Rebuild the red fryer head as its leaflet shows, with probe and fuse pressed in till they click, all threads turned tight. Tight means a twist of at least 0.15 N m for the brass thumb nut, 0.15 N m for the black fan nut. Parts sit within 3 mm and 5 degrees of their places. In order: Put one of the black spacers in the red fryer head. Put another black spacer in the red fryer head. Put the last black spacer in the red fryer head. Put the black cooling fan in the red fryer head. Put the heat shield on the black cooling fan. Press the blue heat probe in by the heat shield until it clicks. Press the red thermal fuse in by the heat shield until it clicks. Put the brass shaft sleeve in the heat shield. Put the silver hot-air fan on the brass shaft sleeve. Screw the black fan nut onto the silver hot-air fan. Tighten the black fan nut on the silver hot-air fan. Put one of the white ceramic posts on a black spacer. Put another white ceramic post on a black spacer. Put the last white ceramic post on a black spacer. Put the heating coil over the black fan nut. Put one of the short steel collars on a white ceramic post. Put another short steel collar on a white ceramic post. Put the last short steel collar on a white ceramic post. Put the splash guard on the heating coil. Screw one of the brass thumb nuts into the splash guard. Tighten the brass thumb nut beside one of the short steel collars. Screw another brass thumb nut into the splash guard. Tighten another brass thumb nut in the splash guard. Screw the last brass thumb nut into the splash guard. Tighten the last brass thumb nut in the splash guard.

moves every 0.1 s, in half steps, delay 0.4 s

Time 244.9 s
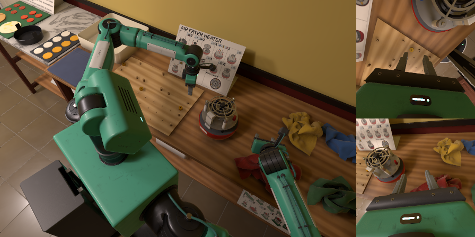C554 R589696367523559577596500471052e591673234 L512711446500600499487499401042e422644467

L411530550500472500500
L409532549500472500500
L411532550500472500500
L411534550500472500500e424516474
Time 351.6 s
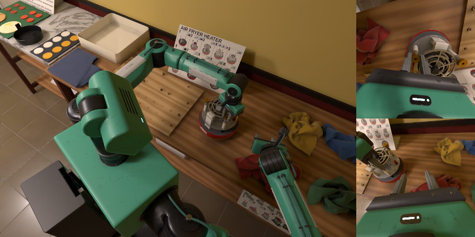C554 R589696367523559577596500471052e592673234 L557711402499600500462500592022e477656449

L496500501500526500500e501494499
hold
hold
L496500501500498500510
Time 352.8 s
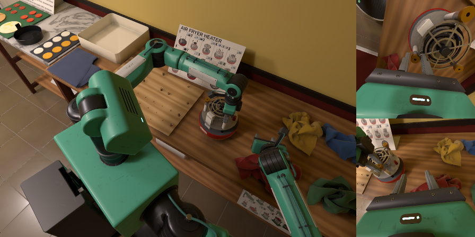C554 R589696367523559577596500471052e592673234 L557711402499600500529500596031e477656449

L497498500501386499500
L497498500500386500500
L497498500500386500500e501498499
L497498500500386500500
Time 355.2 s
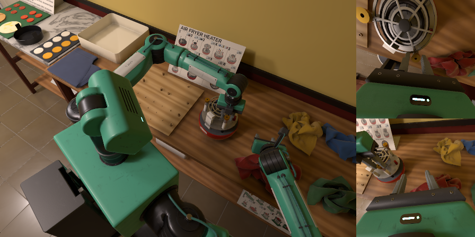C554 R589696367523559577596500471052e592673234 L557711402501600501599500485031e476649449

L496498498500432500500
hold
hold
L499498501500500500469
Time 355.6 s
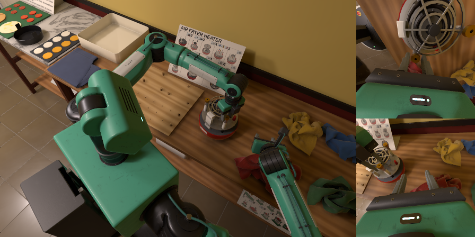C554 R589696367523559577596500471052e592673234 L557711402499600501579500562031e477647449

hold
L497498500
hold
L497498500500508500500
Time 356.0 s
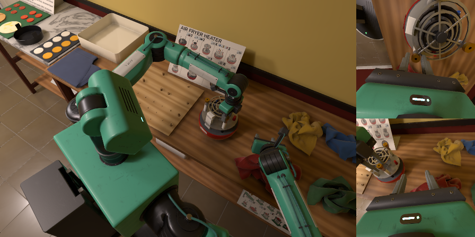C554 R589696367523559577596500471052e592673234 L557711402499600501571500570028e477647448

L497498500500546500500
L497498500500588500500
L497498500500610500500e497508503
L497498500500614500500
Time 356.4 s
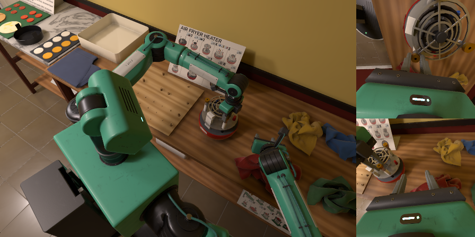C554 R589696367523559577596500471052e592673234 L557711402499600501572500569024e477647448

L496498498500614500500
L496498498500614500500e503512500
L496498498500614500500
L496500498500614500500e499506501
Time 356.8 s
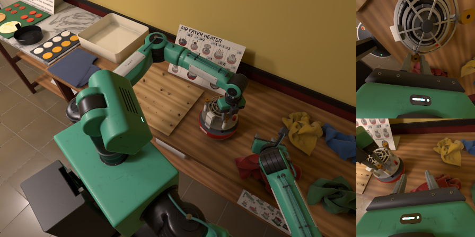C554 R589696367523559577596500471052e592673234 L557711402500600501600500504024e477649449

L494500500500614500500
L494500500501614501500
L494500500501614501500
L494500500501612501500e506510498
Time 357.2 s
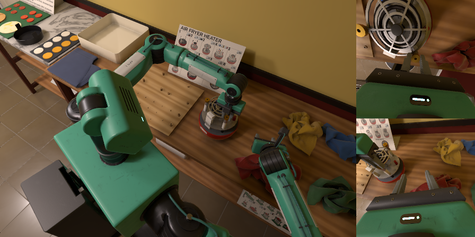C554 R589696367523559577596500471052e592673234 L557711402501600500571499429024e476650449

L494500500501614501500
L494500500501614501500e501502499
L493500501501614501500
L493500501501614501500
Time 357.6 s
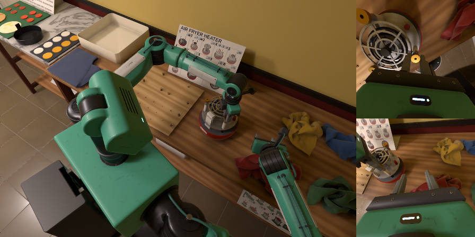C554 R589696367523559577596500471052e592673234 L557711402501600499496499400024e476653450

L493500501503614500500e501506499
L493500501503614500500
L494500502501614501500
L494500502500614500500e507504496
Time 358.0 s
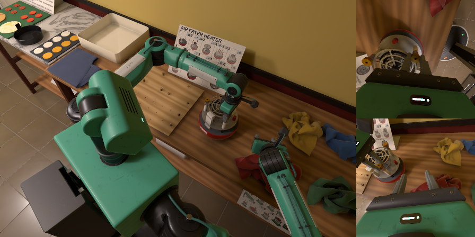C554 R589696367523559577596500471052e592673234 L557711401500600498417499444024e476654450

L494500502500612500500
L496500501501612501500
L496500501501614501500e503502497
L496500501500614500500
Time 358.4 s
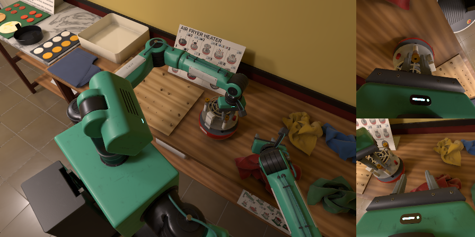C554 R589696367523559577596500471052e592673234 L557711401499600499401500513024e477655450

L496500501501614501500
L496500501501614501500
L496500501500614500500e501500499
L496500501500606500500
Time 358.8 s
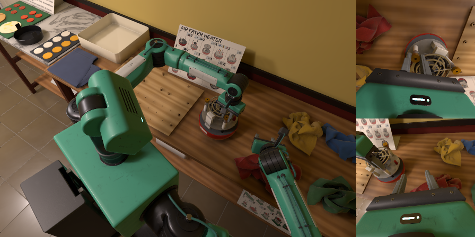C554 R589696367523559577596500471052e592673234 L557711402499600499442500582024e477655449

L496500501501568501500
hold
L497500500501504499500
hold
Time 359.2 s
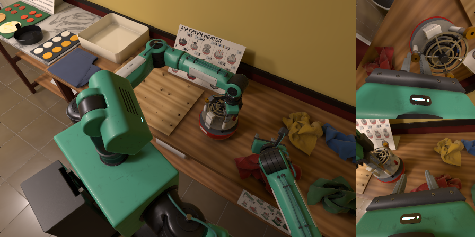C554 R589696367523559577596500471052e592673234 L557711402499600500519500598024e477656449

hold
L497500500500500500510
L497500500500500500507
hold
L497498500501500499500
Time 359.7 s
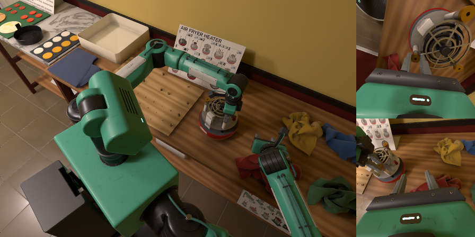C554 R589696367523559577596500471052e592673234 L557711402499600500531500595024e477656449

L497498500501492499500
L497498500500454500500
L497498500500412500500e500500500
L497498500500390500500
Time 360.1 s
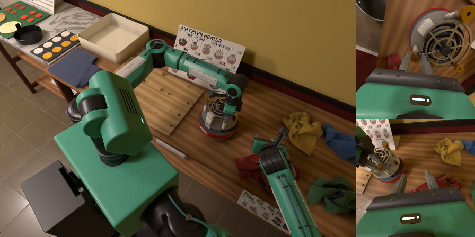C554 R589696367523559577596500471052e592673234 L557711402499600500531500595031e477656449

L497498500500386500500e501494499
L496500498500386500500
L497496500501388499500
L497498500501388499500e501500499
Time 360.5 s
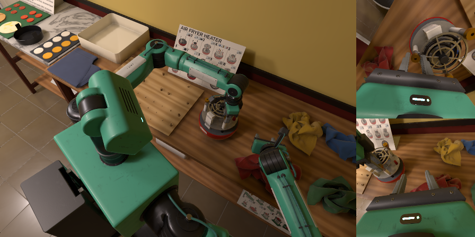C554 R589696367523559577596500471052e592672234 L557711402499600500479500598031e477656449

L497498500500386500500
L497498500499386499500e501492499
L497496500499386499500
L496496501500386500500
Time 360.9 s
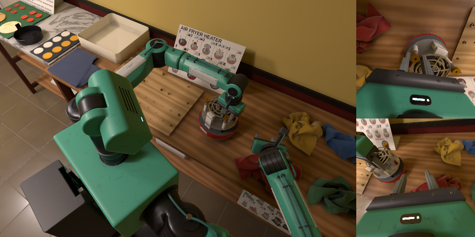C554 R589696367523559577596500471052e592673234 L557711402499600500414499551031e477656449

L496498501500386500500
L499500501500386500500e503492497
L497498500500386500500
L497498500500386500500
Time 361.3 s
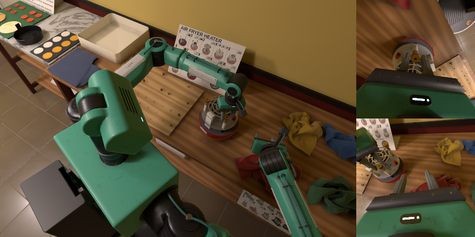C554 R589696367523559577596500471052e592673234 L557711402500600499404499470031e476655450

L497498500499386499500
L499498501499386499500e501494499
L496498501500388500500
L497498500500388500500
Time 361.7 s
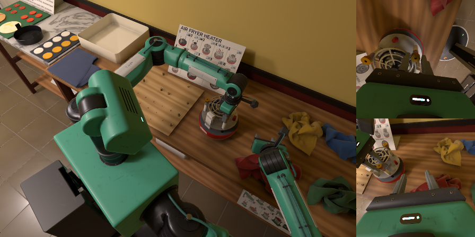C554 R589696367523559577596500471052e592673234 L557711402500600499457499410031e476653450

L497498500500386500500e503496497
L497498500500386500500
L496498501501386499500e504492496
L496498501501386499500
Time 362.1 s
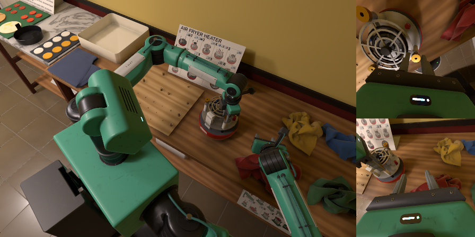C554 R589696367523559577596500471052e592673234 L557711402501600500537499407031e476652450

L497498500499386499500e504492496
L497498500499386499500
L497498500499386499500e506490495
L497498500500386500500
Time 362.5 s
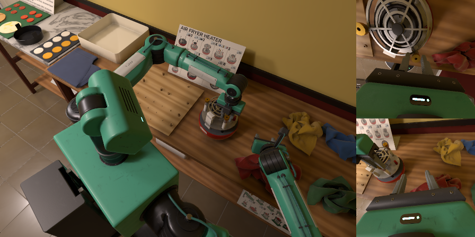C554 R589696367523559577596500471052e592673234 L557711402501600501594500465031e476650449

L497498500500394500500
L496498498500434500500
L496498501501474499500
L496498501
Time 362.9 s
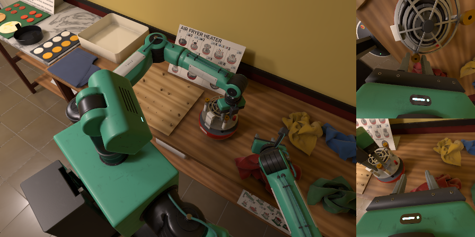C554 R589696367523559577596500471052e592673234 L557711402500600501589500546031e477648449

L497498500500500500469
hold
hold
hold
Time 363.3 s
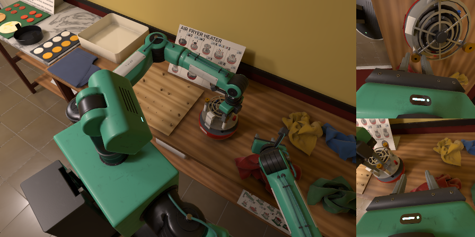C554 R589696367523559577596500471052e592673234 L557711402500600502571499570031e477648449

L497498500499508499500
L497498500499544499500e500500500
L497500500500582500500
L497500500500602500500
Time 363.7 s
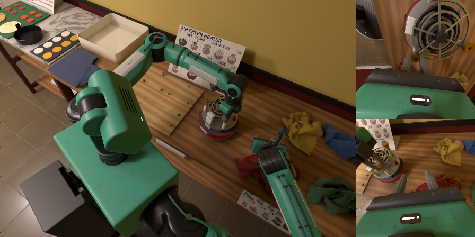C554 R589696367523559577596500471052e592673234 L557711402499600501571500570023e477648449

L497500500500606500500e503512500
L496500498500606500500
L496500498500606500500
L496500498500606500500e499508501
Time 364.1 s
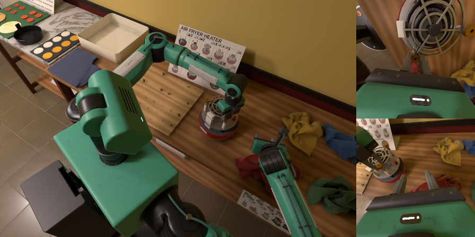C554 R589696367523559577596500471052e592673234 L557711402500600501596499528023e477649449

L496500498500606500500
L496500498501606501500
L494500500501608501500
L494500500501608501500e504510499
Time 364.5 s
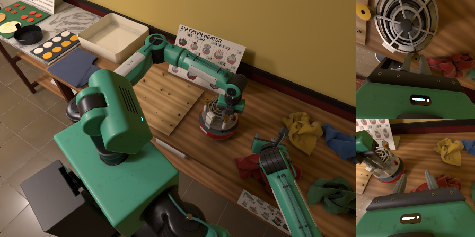C554 R589696367523559577596500471052e592673234 L557711402501600501588499453023e476650449

L494500500501606501500
L494500500500606500500e500502500
L494500500501606501500
L494500500501606501500
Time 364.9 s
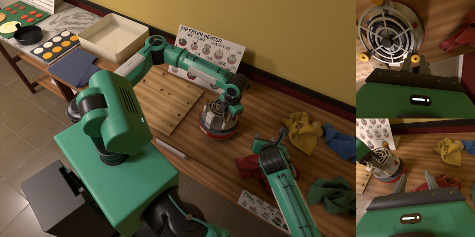C554 R589696367523559577596500471052e592672234 L557711402501600500530499404023e476652450

L494500500501606501500
L493500501500606500500e501504499
L493500501500606500500
L493500501501606501500
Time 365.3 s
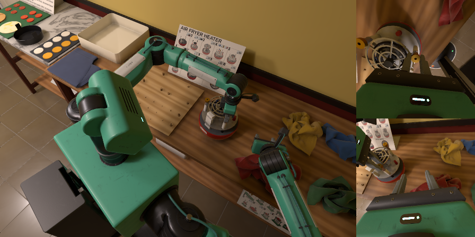C554 R589696367523559577596500471052e592673234 L557711402501600499455500411023e476653450

L494500502501606501500
L494500502501606501500e507506496
L494500502501606501500
L496500501501606501500e503500497
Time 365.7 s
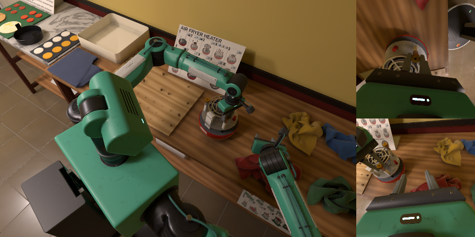C554 R589696367523559577596500471052e592673234 L557711401500600499405500468023e476655450

L496500501501606501500
L496500501501606501500
L496500501501608501500e501502499
L496500501501608501500
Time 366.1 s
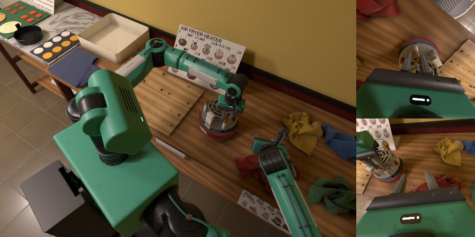C554 R589696367523559577596500471052e592673234 L557711401500600499410500543023e477655450

L496500501501600501500
L496500501501564501500
hold
hold
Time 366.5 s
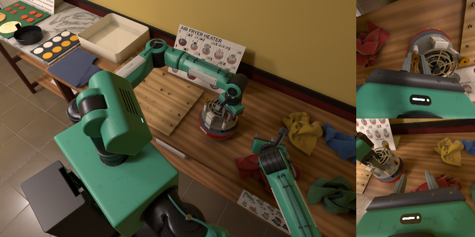C554 R589696367523559577596500471052e592673234 L557711402499600500466500594023e477656449

hold
L496500501501522499500
L496500501501538499500e500496500
L496500501500530500500
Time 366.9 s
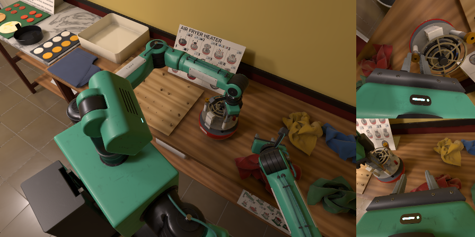C554 R589696367523559577596500471052e592673234 L557711402499600500493500600023e477657449

hold
hold
hold
L497500500500502500514
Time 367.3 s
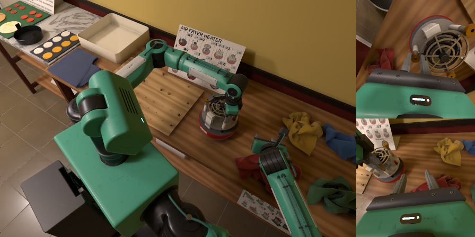C554 R589696367523559577596500471052e592673234 L557711402499600500509500600023e477656449

hold
hold
hold
hold
hold
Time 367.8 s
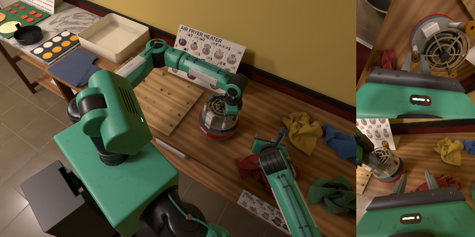C554 R589696367523559577596500471052e592673234 L557711402499600500510500599035e477656449

hold
L491466502
L484436506
L462420518
L439422528
L421426535e434460534
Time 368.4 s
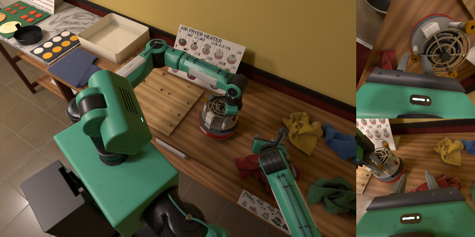C554 R589696367523559577596500471052e592673234 L556711402499600500511500599037e477655450

L414434539500500500533
L410442540
L407448543
L404454543
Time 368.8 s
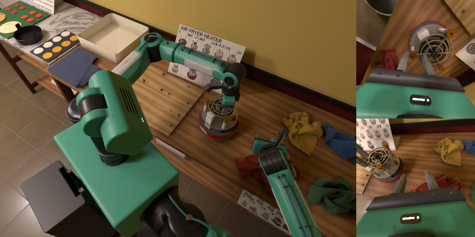C554 R589696367523559577596500471052e592673234 L548695406499600500511500599037e467647455

L403460544e402488528
L401472545
L407484543
L429506531
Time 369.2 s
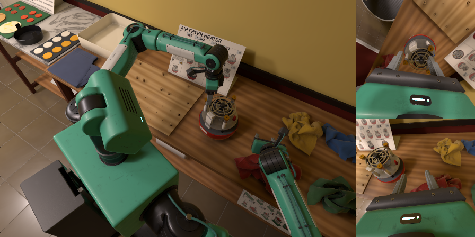C554 R589696367523559577596500471052e591673234 L529683415500600501511499599070e448644463

L454524520
L477520510
hold
L499500499500500500500
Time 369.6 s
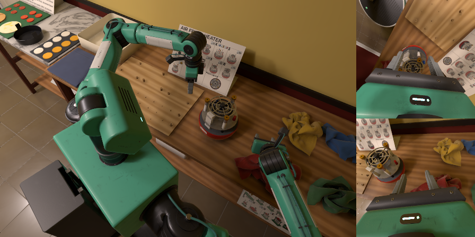C554 R589696367523559577596500471052e591673234 L510678424500600501511499599070e429644467

hold
hold
L497498500
hold
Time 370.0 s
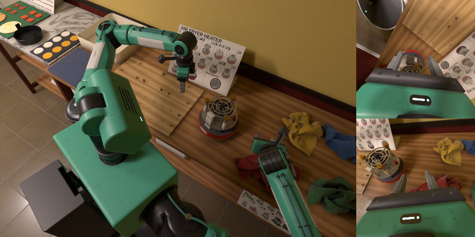C554 R589696367523559577596500471052e592673234 L506682426499600500511500599070e425646467

hold
hold
hold
hold
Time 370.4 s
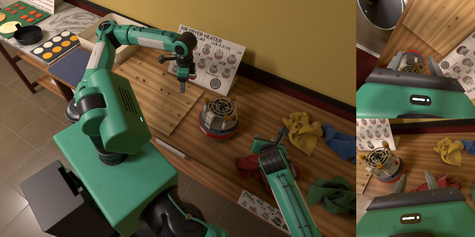C554 R589696367523559577596500471052e592673234 L506682426499600500511500599070e425646467

hold
hold
hold
hold
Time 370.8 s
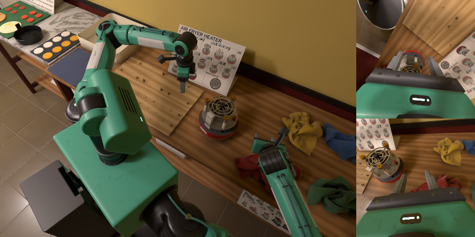C554 R589696367523559577596500471052e592673234 L506682426499600500511500599070e425646467

done
